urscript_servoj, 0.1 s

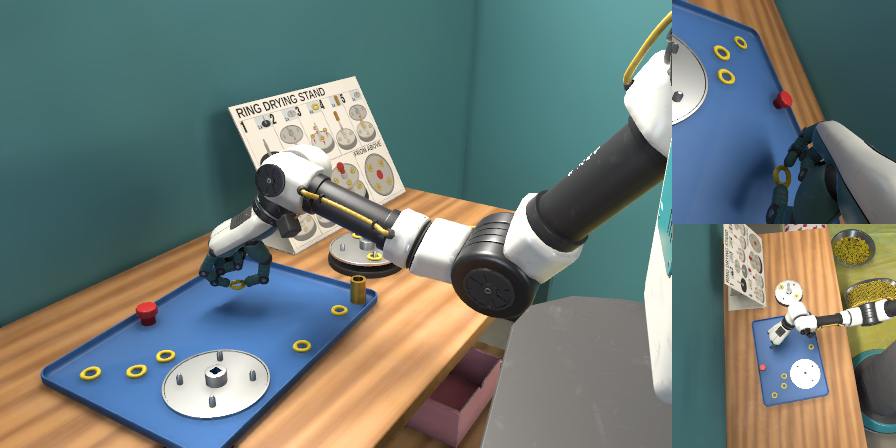R joints 30 16 79 26 -70 -33, 601 -324 40, 8 -15 -98, 90 44 1, 12, tips 17 28 106, 18 66 108, 6 45 64, -10 42 58, -21 41 52. Torso joints 356. Base. Camera 137 380 502, 36 -85 -39, -92 -39 0
servoj([0.5246, 0.2853, 1.3761, 0.4586, -1.2246, -0.5755])
rq_move(223)
set_thumb([0.017, 0.028, 0.106])
set_index([0.018, 0.066, 0.108])
set_middle([0.006, 0.045, 0.064])
set_ring([-0.010, 0.042, 0.058])
set_little([-0.021, 0.041, 0.052])
set_torso([0.356])
set_base([0.000, 0.000, 0.0000])

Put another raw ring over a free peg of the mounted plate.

servoj([0.4577, 0.4094, 1.4337, 0.5220, -1.2055, -0.4802])
rq_move(235)
set_thumb([0.017, 0.030, 0.105])
set_index([0.018, 0.062, 0.106])
set_little([-0.021, 0.040, 0.053])
set_base([0.000, 0.000, -0.0001])
